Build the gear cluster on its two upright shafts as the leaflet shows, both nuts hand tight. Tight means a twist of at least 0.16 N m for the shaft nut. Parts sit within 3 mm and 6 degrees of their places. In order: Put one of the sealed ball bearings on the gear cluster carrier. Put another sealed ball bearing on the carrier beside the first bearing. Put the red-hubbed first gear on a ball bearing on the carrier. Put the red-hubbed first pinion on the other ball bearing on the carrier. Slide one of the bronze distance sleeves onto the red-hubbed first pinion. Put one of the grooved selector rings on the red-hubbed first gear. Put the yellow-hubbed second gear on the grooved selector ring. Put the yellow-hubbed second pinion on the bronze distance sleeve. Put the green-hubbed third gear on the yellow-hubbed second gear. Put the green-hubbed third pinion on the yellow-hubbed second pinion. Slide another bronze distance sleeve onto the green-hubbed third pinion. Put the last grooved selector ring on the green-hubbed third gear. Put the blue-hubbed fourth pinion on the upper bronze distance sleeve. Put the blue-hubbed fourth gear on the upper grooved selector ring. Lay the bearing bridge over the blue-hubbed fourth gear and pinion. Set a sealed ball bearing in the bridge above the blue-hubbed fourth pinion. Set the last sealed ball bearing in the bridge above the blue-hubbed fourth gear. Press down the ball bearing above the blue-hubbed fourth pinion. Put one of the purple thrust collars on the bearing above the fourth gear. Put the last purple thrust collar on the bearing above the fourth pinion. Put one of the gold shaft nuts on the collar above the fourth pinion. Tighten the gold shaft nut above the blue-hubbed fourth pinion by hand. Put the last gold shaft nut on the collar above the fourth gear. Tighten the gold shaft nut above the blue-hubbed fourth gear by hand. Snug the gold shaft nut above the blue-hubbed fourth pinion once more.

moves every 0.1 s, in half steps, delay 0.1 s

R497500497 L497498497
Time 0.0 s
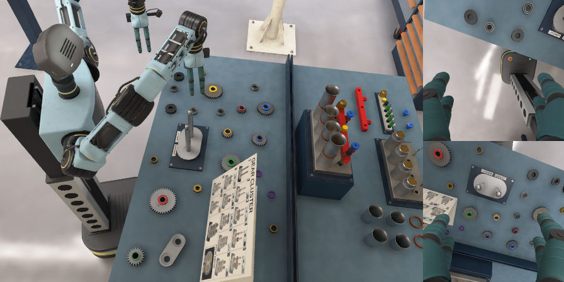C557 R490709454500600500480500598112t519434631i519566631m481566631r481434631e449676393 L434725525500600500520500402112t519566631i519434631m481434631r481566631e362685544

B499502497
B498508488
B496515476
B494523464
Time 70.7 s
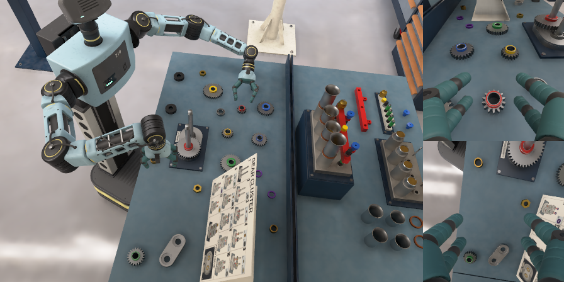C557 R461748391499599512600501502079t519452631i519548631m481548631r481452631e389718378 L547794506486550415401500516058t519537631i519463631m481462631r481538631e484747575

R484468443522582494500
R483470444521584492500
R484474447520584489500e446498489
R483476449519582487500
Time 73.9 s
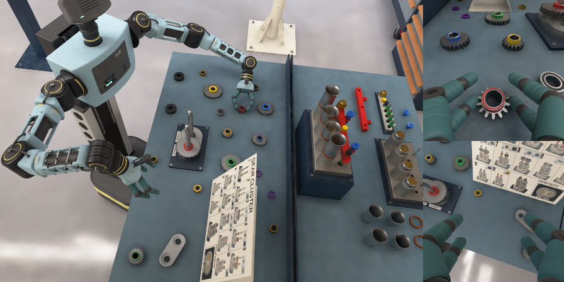C557 R456738367549587510520500402079t519452631i519548631m481548631r481452631e360720375 L546806501486550415401499516037t519526631i519473631m481471631r481529631e484753568

Lt500500499i500503499m500505499r500495499
R499500502 Lt500499499i500505498m500511497r500489497
Lt500497498i500509496m500518495r500482495
Lt500494498i500510496
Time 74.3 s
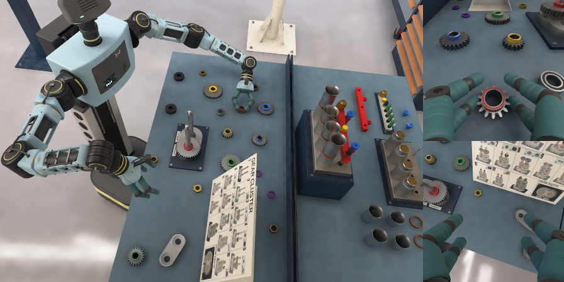C557 R456738367549587510520500402079t519452631i519548631m481548631r481452631e360720375 L546807501486550415401499516024t519521630i519481630m481472631r481528631e484753568

Lt500496498i500507497
Li500503499r500483495
hold
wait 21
L498488499498500499500
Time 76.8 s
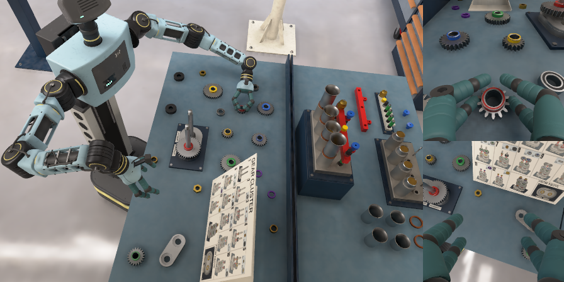C557 R456738367549587510520500402079t519452631i519548631m481548631r481452631e360720375 L546807501486550415401499516010t519515628i519489627m481473631r481527631e484753568

L495472498
L484438491e495470541
L469408482
L450384469501502498500
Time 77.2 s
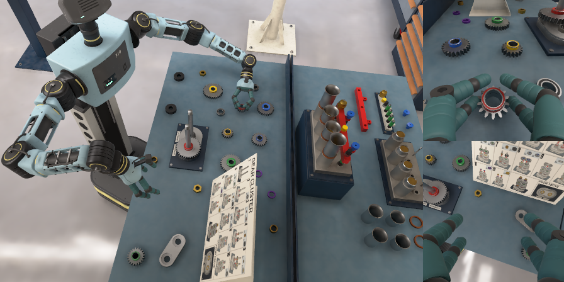C557 R456738367549587510520500402079t519452631i519548631m481548631r481452631e360720375 L545800500486550414401500516010t519515628i519489627m481473631r481527631e484751571

L434374456
L421374446498504499500
L412378437497504501500
L405386434
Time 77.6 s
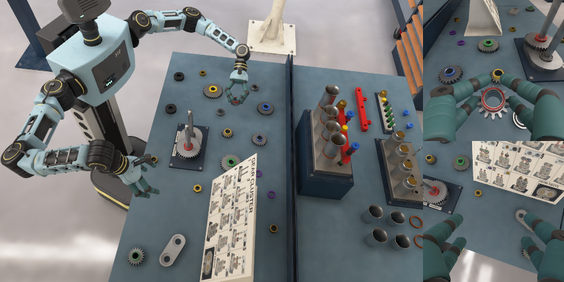C557 R456738367549587510520500402079t519452631i519548631m481548631r481452631e360720375 L534779492486551415401501517010t519515628i519489627m481473631r481527631e481742583

L400392430497504501500
L393402426e500470509
L390410423499506502500e507476499
L385420419e515482485
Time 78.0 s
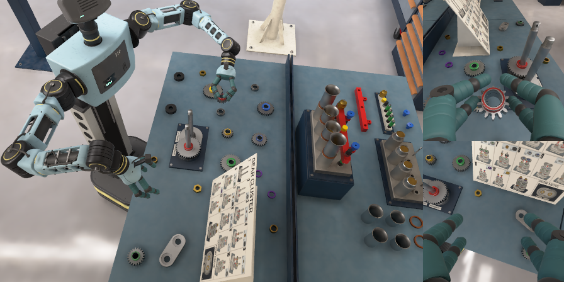C557 R456738367549587510520500402079t519452631i519548631m481548631r481452631e360720375 L516761479484550415402501518010t519515628i519489627m481473631r481527631e479736588

L382432415e522488475
L380450414498504499500
L383468418498506499500
L405484434
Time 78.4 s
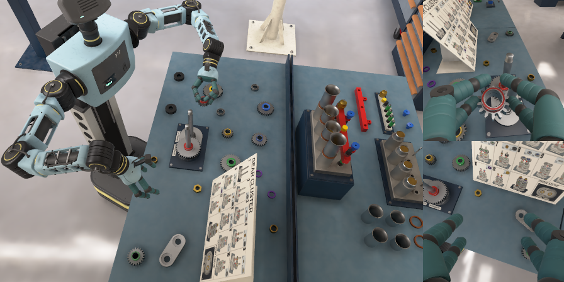C557 R456738367549587510520500402079t519452631i519548631m481548631r481452631e360720375 L496751465482551416402500520010t519516628i519489627m481473631r481527631e482733585

L432496455i500499500
L462500477
hold
L494498499
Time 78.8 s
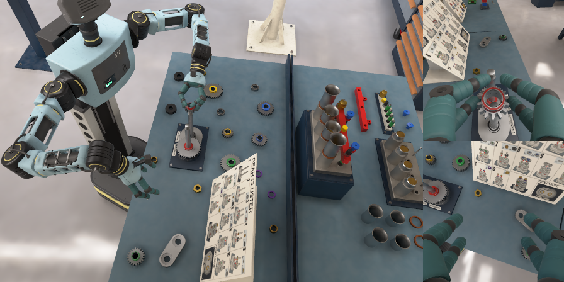C557 R456738367549587510520500402079t519452631i519548631m481548631r481452631e360720375 L485750457481550416402500522011t519516628i519489627m481473631r481527631e486734579

hold
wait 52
L498504504
L500512504499500502500
L500524504
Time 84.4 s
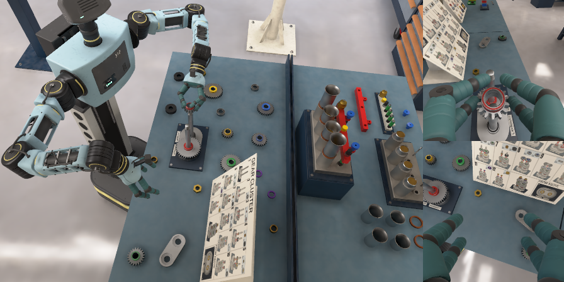C557 R456738367549587510520500402079t519452631i519548631m481548631r481452631e360720375 L485750456481550416402500522011t519516628i519488627m481473631r481527631e486734578

L500534504
L498542504
L498548504
L498562504
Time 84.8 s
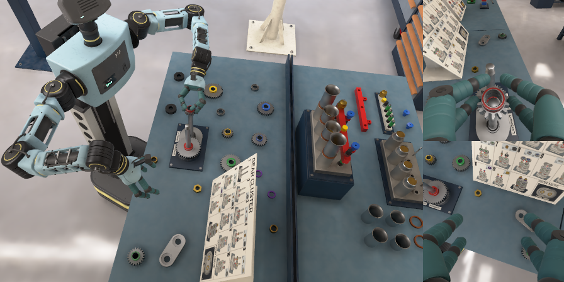C557 R456738367549587510520500402079t519452631i519548631m481548631r481452631e360721375 L485756457480550415403500522011t519516628i519488627m481473631r481527631e485736579

L499576502
L499592502
L497604501
L499610502
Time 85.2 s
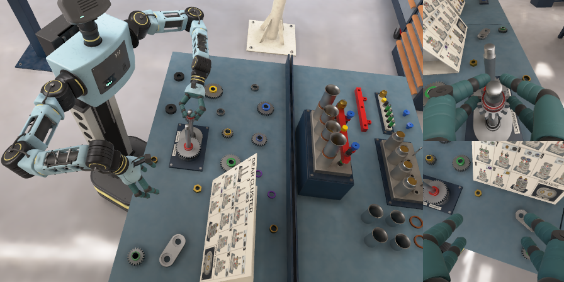C557 R456738367549587510520500402079t519452631i519548631m481548631r481452631e360720375 L485769457480549415403500522011t519516628i519488627m481473631r481527631e484740579

L497610501e492536488
L497596501
L497578501
L497556501
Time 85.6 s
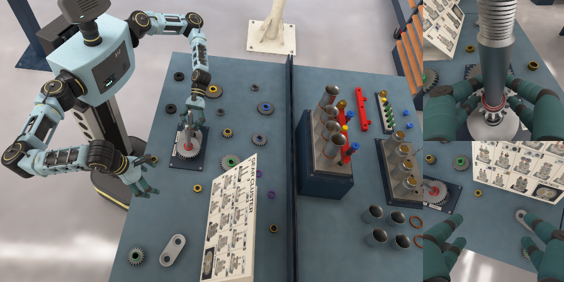C557 R456738367549587510520500402079t519452631i519548631m481548631r481452631e360720375 L485788457480549415403499522011t519516628i519488627m481473631r481527631e482747578

L499538502
L499524502
L499514502t500501501r500484496
Lt500509503i500491503m500507499r500493499
